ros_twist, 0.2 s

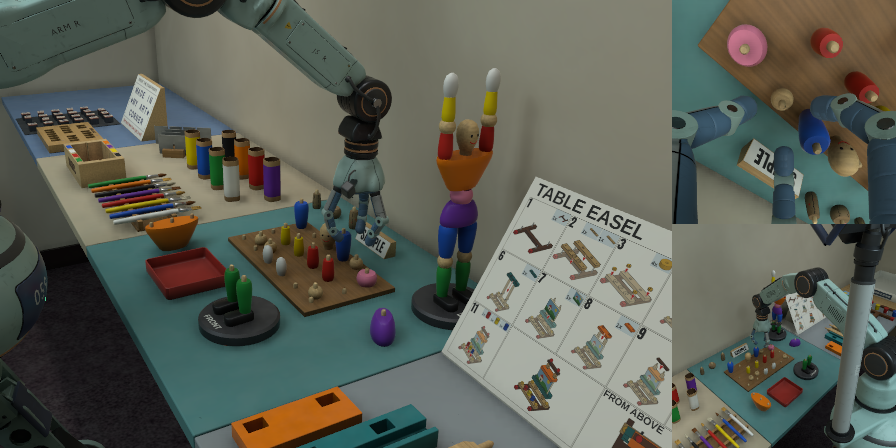R 597 139 84, -2 -1 -100, -56 83 1, 48, tips 0 -32 147, 28 16 147, -28 16 147. Base. Camera 318 -963 593, 20 90 -40, 98 -20 2

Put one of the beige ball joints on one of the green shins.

twist: {linear: {x: 0.030, y: 0.015, z: -0.079}, angular: {x: -0.01, y: 0.00, z: 0.06}}
gripper: {position: 0.048}
thumb: {thumb_x: 0.000, thumb_y: 0.000, thumb_z: 0.000}
index: {index_x: 0.000, index_y: 0.000, index_z: 0.000}
middle: {middle_x: 0.000, middle_y: 0.000, middle_z: 0.000}
cmd_vel: {linear: {x: 0.000, y: 0.000}, angular: {z: 0.00}}
